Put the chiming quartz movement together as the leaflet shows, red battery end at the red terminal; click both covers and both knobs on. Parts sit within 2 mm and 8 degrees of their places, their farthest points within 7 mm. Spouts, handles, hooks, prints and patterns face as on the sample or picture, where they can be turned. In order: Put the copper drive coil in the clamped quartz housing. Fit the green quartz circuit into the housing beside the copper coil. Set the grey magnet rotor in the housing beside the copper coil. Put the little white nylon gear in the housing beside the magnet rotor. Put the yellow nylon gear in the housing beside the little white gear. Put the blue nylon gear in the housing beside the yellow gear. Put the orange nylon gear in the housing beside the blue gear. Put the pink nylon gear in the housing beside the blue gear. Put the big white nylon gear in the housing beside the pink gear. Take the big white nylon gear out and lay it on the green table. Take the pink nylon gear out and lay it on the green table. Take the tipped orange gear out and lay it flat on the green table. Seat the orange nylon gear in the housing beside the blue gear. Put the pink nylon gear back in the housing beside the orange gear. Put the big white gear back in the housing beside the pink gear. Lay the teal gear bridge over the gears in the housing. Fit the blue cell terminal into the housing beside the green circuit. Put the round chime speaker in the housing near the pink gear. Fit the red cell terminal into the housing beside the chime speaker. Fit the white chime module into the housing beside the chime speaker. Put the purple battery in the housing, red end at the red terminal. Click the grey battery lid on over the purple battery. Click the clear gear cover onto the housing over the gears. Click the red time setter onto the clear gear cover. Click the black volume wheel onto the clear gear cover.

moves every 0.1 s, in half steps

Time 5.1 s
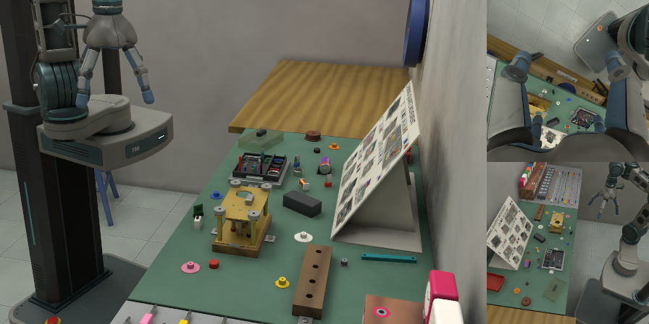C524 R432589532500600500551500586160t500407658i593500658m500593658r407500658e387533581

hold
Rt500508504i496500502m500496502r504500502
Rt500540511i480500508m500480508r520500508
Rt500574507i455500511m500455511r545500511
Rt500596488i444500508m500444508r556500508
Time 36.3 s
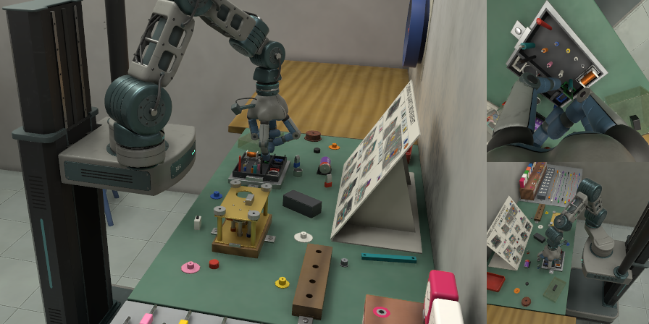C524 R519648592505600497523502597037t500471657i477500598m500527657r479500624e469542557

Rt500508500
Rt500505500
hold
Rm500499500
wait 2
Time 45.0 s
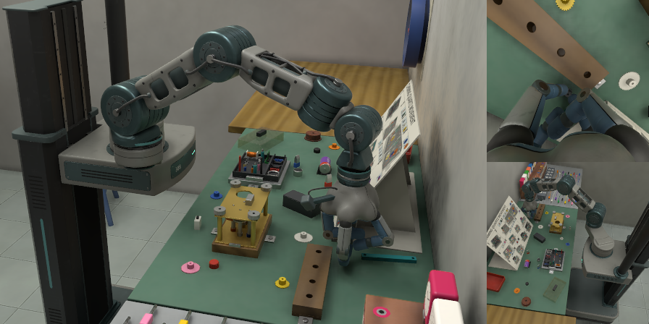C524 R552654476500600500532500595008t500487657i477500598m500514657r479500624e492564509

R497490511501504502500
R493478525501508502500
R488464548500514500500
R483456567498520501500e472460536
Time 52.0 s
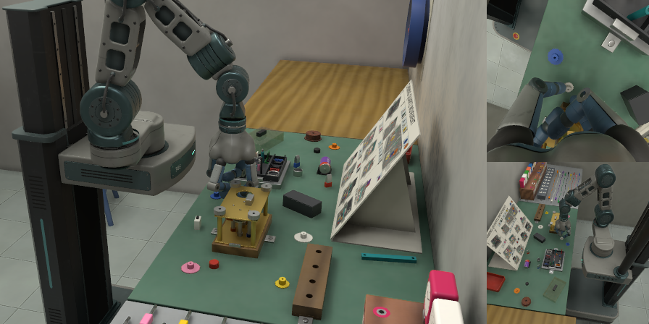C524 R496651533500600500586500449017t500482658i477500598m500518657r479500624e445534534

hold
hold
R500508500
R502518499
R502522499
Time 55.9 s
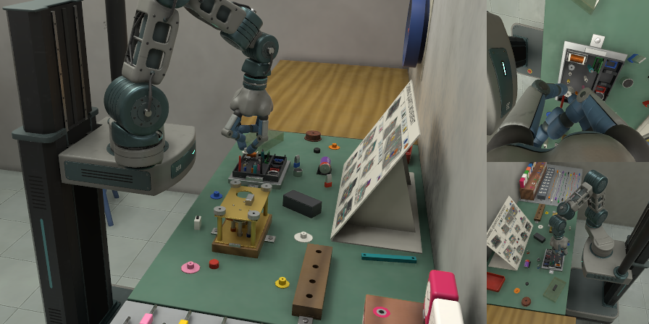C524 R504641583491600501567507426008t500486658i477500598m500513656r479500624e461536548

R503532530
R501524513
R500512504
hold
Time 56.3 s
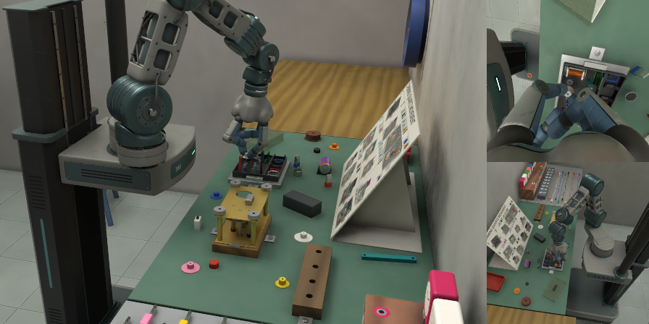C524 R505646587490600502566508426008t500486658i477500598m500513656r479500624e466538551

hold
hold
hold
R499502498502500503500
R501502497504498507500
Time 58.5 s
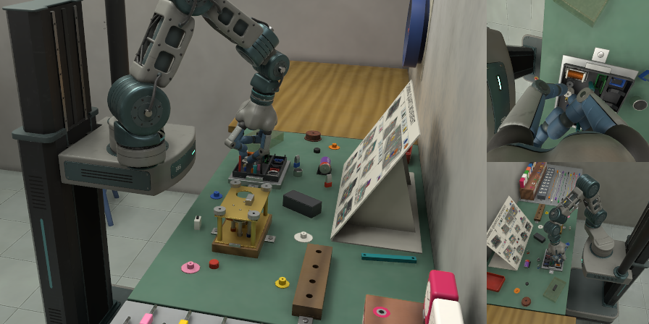C524 R505649587481598509565520427008t500486658i477500598m500513656r479500624e471540550

hold
Rt500496500m500504500
Rt500494500m500506500
Rt500494500m500506500
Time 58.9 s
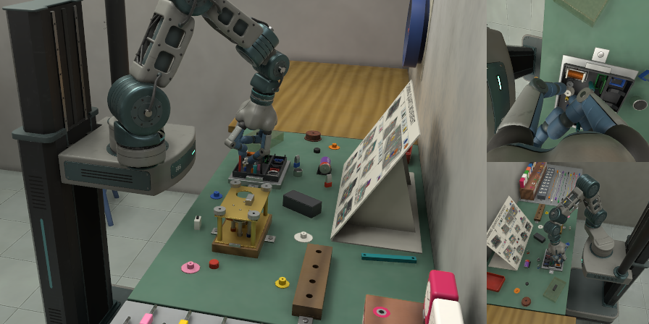C524 R505649587481598509565519427016t500482657i477500598m500517656r479500624e471540550

Rt500499500m500501501
Rt500503500m500498501
hold
hold
hold
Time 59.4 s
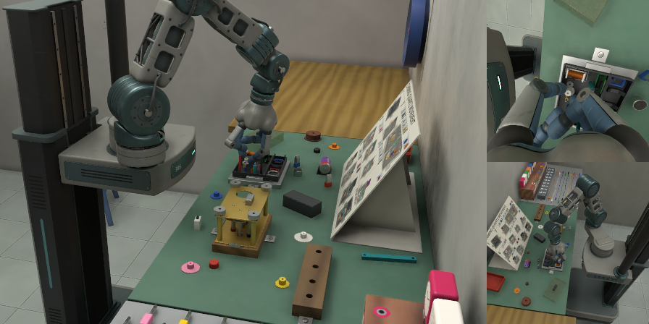C524 R505649587481598509565519427014t500484657i477500598m500516657r479500624e471540550

hold
R500488496
R501474486
R505462460
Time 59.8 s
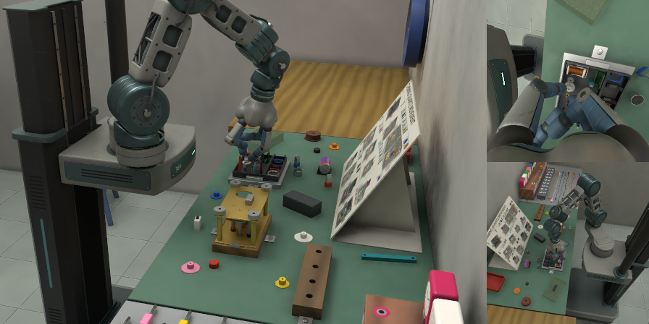C524 R505645584481598509566519427013t500484657i477500598m500516657r479500624e469539549

R509458435
R512456415498506501500
R514454403497510499500
R516456397498514497500
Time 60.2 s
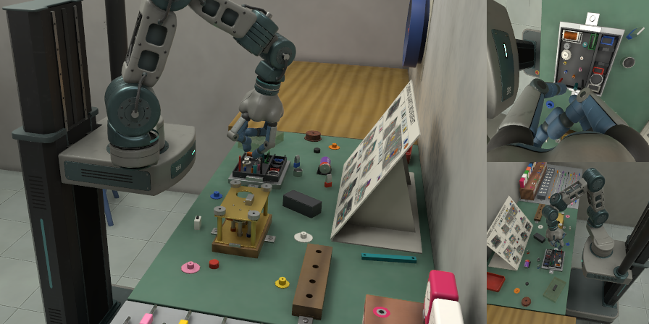C524 R508636566482598509562519424013t500484657i477500598m500516657r479500624e462536541

R516458397497516495500
R516466397495518496500
R517474396495518496500
R519484395495520496500
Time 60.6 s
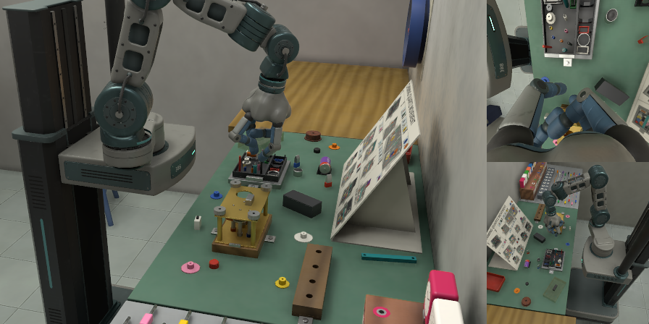C524 R511629544487599510552515416013t500484657i477500598m500516657r479500624e455535535

R519492395495522496500e496510477
R520498397495522496500e502512476
R519498395495522496500e506512474
R520500397494522494500
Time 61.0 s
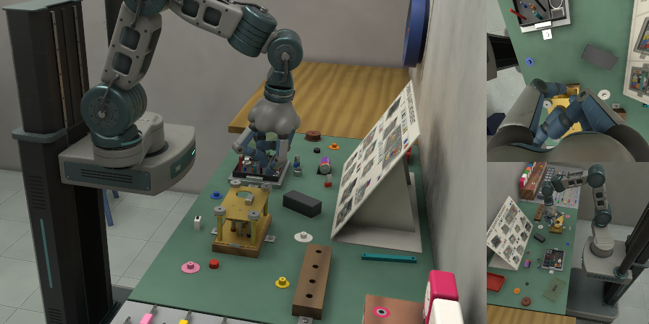C524 R516629522491599509538512408013t500484657i477500598m500516657r479500624e455537530

R520502397493522495500
R518506398493522495500
R517514399494522497500
R515524400494522497500
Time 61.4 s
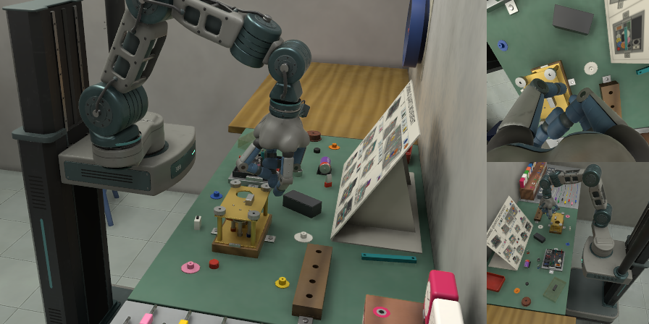C524 R519631501495600506523507403013t500484657i477500598m500516657r479500624e459540523

R513532401493522495500
R509538401493522495500
R507544402494520497500
R507548402494518497500e524540452
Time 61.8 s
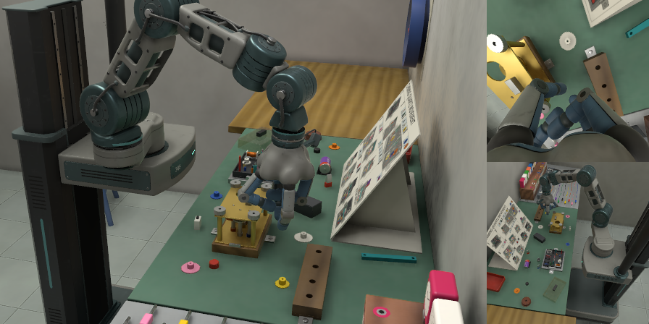C524 R521639480498600503509503400013t500484657i477500598m500516657r479500624e465545514

R506548405494516497500
R503544416495514496500
R506540430496510497500
R506536453497506499500
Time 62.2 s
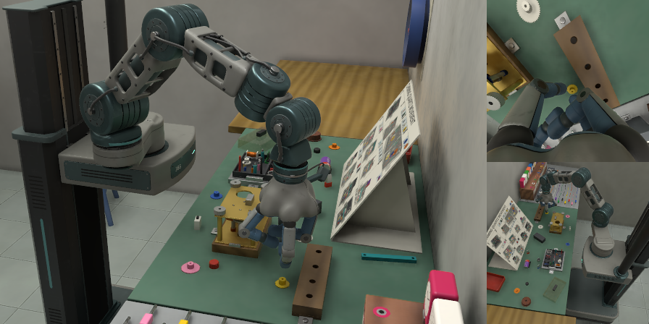C524 R522648463500600501500501400013t500484657i477500598m500516657r479500624e469554505

R504530475497504499500
R502518492
hold
hold
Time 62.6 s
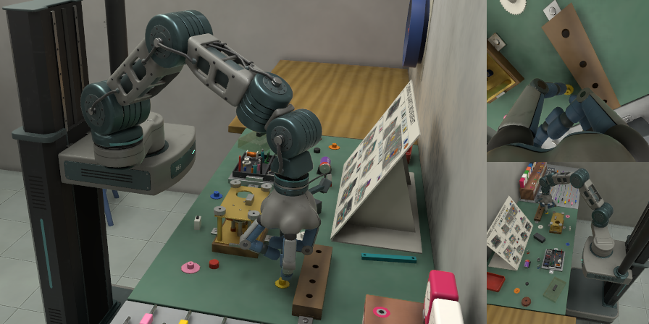C524 R522651461500600500498500400013t500484657i477500598m500516657r479500624e471556503

R500500500
hold
hold
hold
Rt500498500m500502500
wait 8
R494508497
R490514494
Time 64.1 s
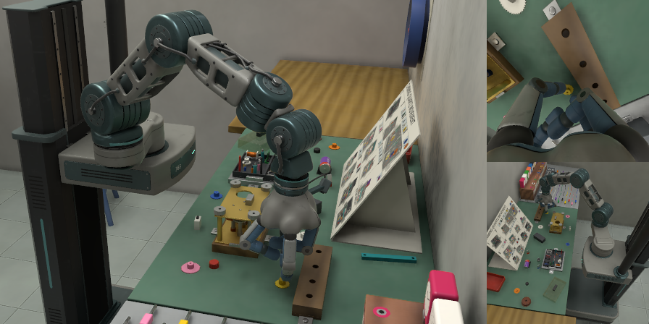C524 R522651461500600500498500400017t500482657i477500598m500518657r479500624e471556502

R492520493
R495520496
R499514498
R500506500
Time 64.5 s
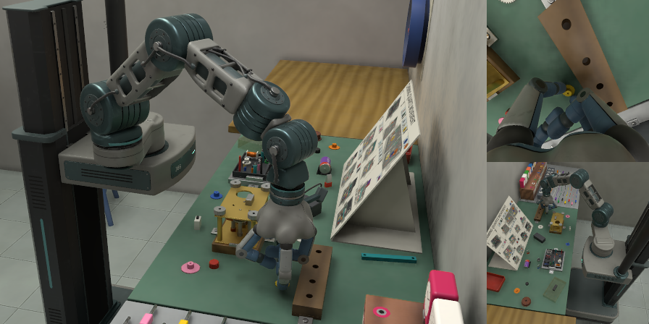C524 R520655460500600500498500400017t500482657i477500598m500518657r479500624e471558501

hold
hold
hold
Rt500504500m500496500
hold
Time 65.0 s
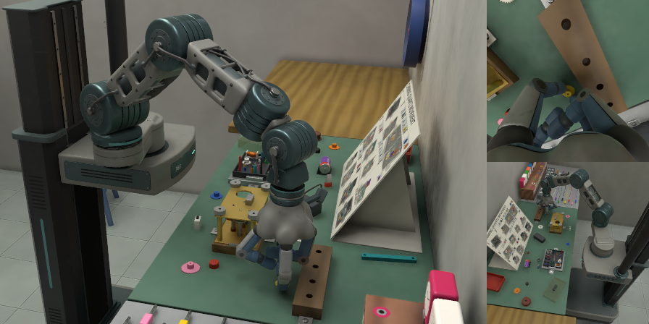C524 R520655460500600500498500400013t500484658i477500598m500517657r479500624e471558501

hold
Rm500498500
hold
Rt500501500m500498500
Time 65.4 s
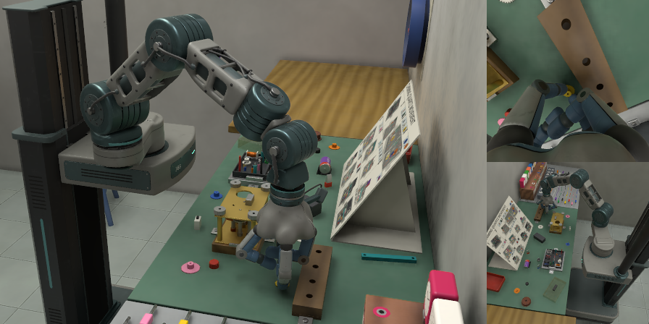C524 R520655460500600500498500400010t500486658i477500598m500515657r479500624e471558501

Rt500502500m500497500
hold
Rt500503499m500497500
Rm500497499
Rt500502498m500497498
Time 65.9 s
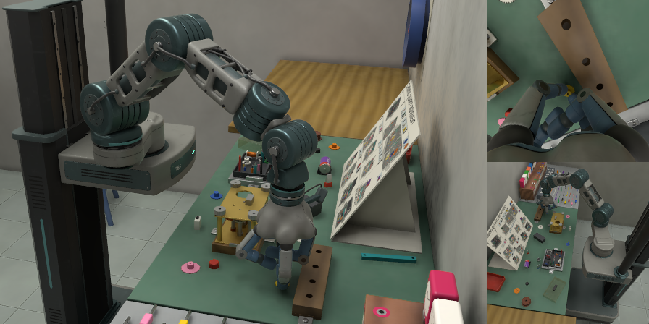C524 R520655460500600500498500400008t500487658i477500598m500514658r479500624e471558501

Rm500497497
Rt500502498
R501494502
R501482506500498500500
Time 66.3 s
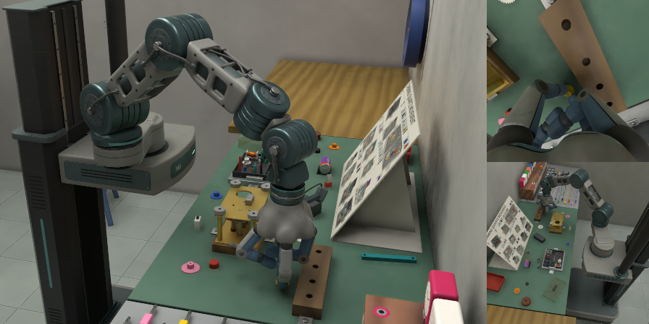C524 R521655460500600500498500400008t500487657i477500598m500514657r479500624e471557501

R502468524500496500500
R504460548500492500500
R508456571500488500500
R511452588500486500500
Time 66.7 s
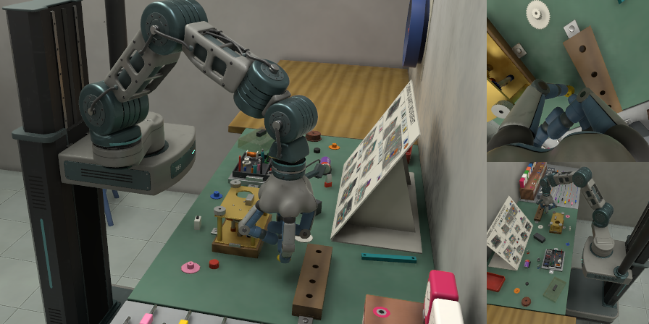C524 R522646471500600500505500400008t500487657i477500598m500514657r479500624e469551507

R511450597501484502500e479466553
R511452597501482502500e478470551
R508454596501480502500e481472548
R507454597501478502500e480472546
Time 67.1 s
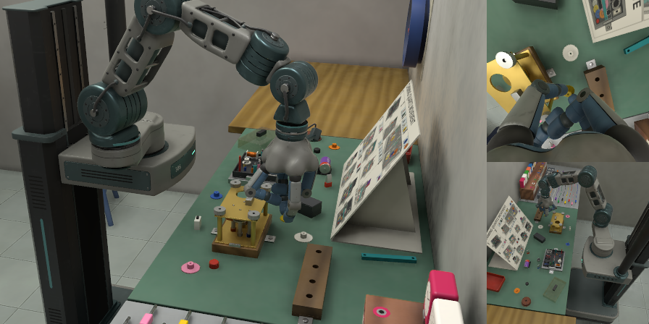C524 R524636491500600499519499402008t500487657i477500598m500514657r479500624e464544519

R501458600503478501500
R494464600503478501500
R488470601501478502500
R482478602501476502500
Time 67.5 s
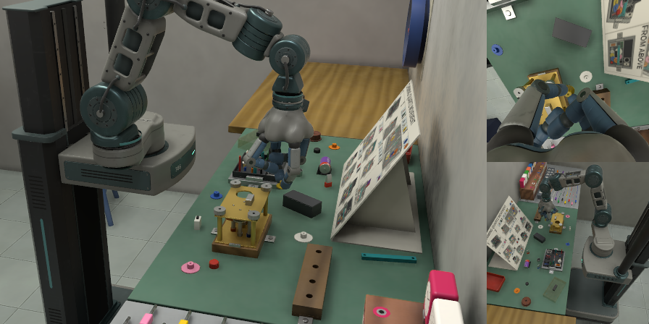C524 R522629512499600499534500406008t500487657i477500598m500514657r479500624e458539528

R476490603503476501500
R472500601503478501500
R472510601501478502500
R473518603501478502500
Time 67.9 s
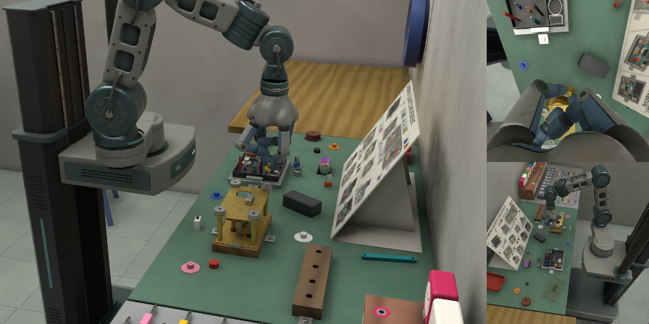C524 R516630534499600499549500413008t500487657i477500598m500514657r479500624e451535534

R475524602501478502500
R472528601501480502500
R472528601503482501500
R472528601503484501500e504504523
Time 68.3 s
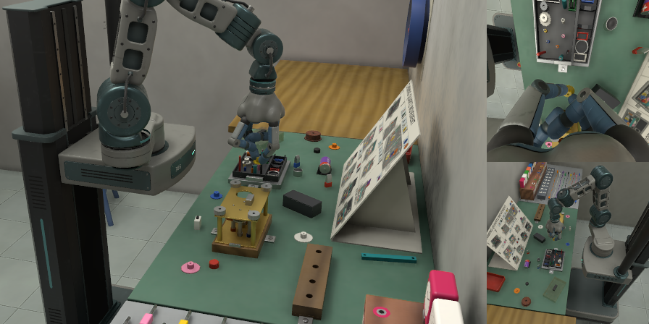C524 R511635555499600500561501421008t500487657i477500598m500514657r479500624e451534538

R472528601503486501500
R472528601501488502500
R477526593500492500500
R478526579
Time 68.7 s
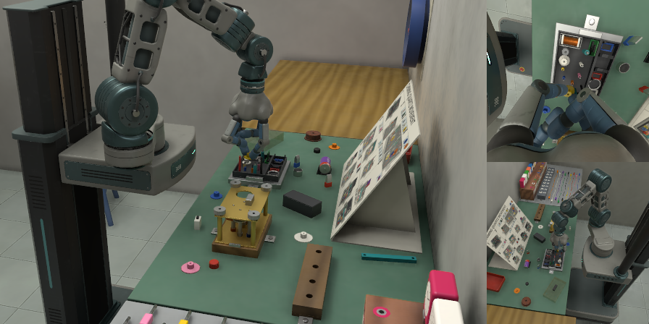C524 R505641575498600499567500425008t500487657i477500598m500514657r479500624e454535544

R482524558
R492524534503500501500
R497518515
R498510505
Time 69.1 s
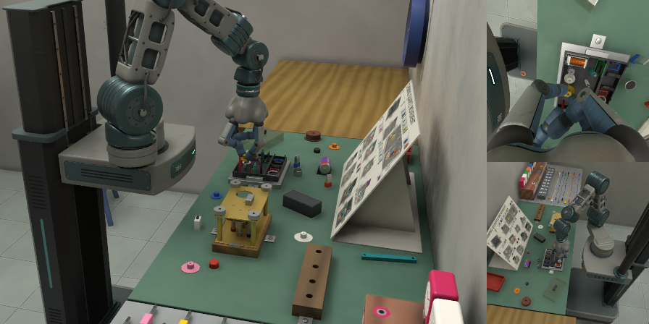C524 R503645582498600500567501425008t500487657i477500598m500514657r479500624e458537548

hold
hold
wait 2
R500504500495500498500
R500506500492500498500
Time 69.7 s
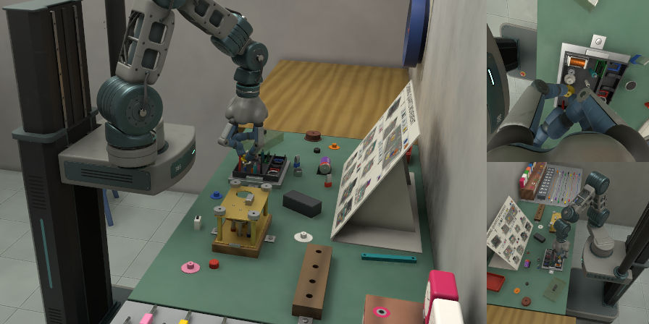C524 R503646582498600499567500425008t500487657i477500598m500514657r479500624e458537549

R498508501
R497508499497500499500
R499506498
R500506500
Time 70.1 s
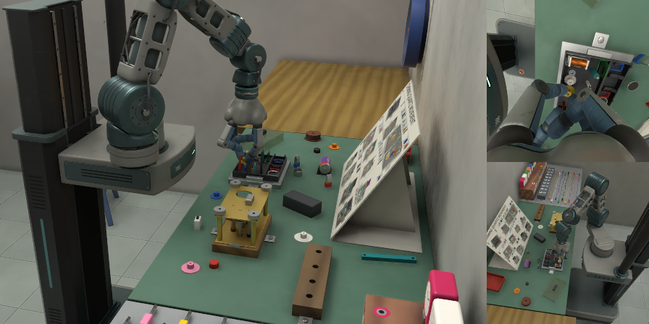C524 R503647582499600496567498425008t500487657i477500598m500514657r479500624e459537550

hold
R500502500
hold
hold
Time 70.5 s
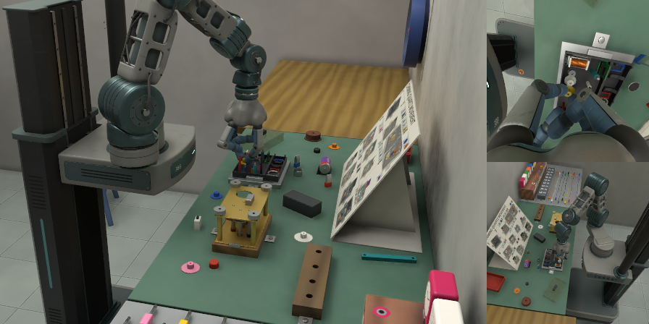C524 R503648582499600496567498425008t500487657i477500598m500514657r479500624e459537550

Rt500496500m500507500
Rt500494500
Rt500494500m500507500
Rt500498501m500502500
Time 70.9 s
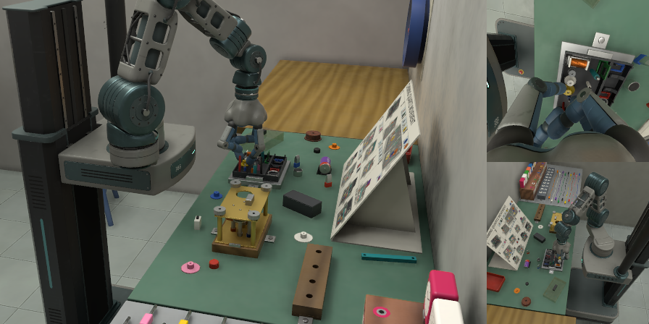C524 R503648582499600496567498426019t500481656i477500598m500520657r479500624e459537550

Rt500501501m500499500
Rm500497500
hold
hold
hold
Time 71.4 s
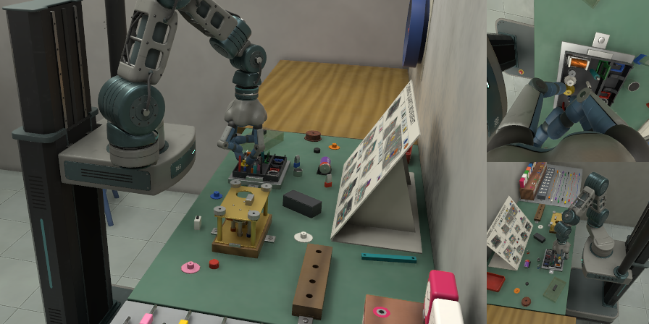C524 R503648582499600496567498425017t500482657i477500598m500518657r479500624e459537550

R499488498
R498474492
R493462476500498500500
R485458458m500500501
